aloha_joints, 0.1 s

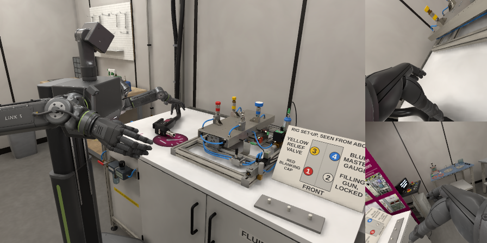R joints 77 113 -64 127 75 -31 103, 453 -410 404, 67 61 -42, 67 -74 0, 81, tips 13 -10 103, 18 89 104, 3 90 105, -11 90 102, -24 88 86. L joints -42 40 63 107 43 -57 6, 270 680 139, 10 29 -95, -80 -55 -25, 81, tips 13 11 103, 17 -88 105, 4 -89 105, -11 -90 102, -24 -88 86. Torso joints 778. Base. Camera 690 -956 650, -22 92 -33, 97 23 0
[-0.735, 0.695, 1.108, 1.873, 0.745, -0.989, 0.102, 1.00, 0.013, 0.011, 0.103, 0.017, -0.088, 0.105, 0.004, -0.089, 0.105, -0.011, -0.090, 0.102, -0.024, -0.088, 0.086, 1.336, 1.965, -1.114, 2.220, 1.315, -0.539, 1.794, 1.00, 0.013, -0.010, 0.103, 0.018, 0.089, 0.104, 0.003, 0.090, 0.105, -0.011, 0.090, 0.102, -0.024, 0.088, 0.086, 0.778, 0.000, 0.000, 0.000]

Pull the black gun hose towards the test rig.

[-0.684, 0.849, 1.136, 1.523, 0.953, -1.058, -0.329, 1.00, 0.013, 0.010, 0.104, 0.017, -0.089, 0.104, 0.003, -0.089, 0.105, -0.011, -0.090, 0.102, -0.024, -0.088, 0.086, 1.337, 1.964, -1.111, 2.219, 1.317, -0.542, 1.794, 1.00, 0.013, -0.010, 0.103, 0.018, 0.089, 0.104, 0.003, 0.090, 0.105, -0.011, 0.090, 0.102, -0.024, 0.088, 0.086, 0.777, 0.000, 0.000, 0.000]
